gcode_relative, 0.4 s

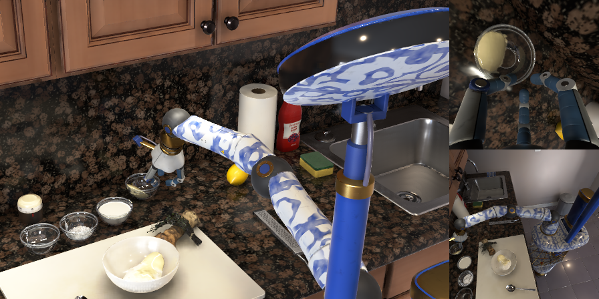R 815 19 52, 45 -6 -89, 13 -98 13, 26, tips 0 -23 145, 19 10 145, -16 10 145. Camera -767 849 1100, 74 -48 -47, -53 -85 3

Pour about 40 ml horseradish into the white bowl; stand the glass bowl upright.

G91 G1 X-39.7 Y7.6 Z56.7 A0.0 B0.0 C0.0 S33.7
M100 (thumb) 0.0 -2.8 1.7
M100 (index) 3.5 1.8 2.1
M100 (middle) -5.9 3.7 2.2
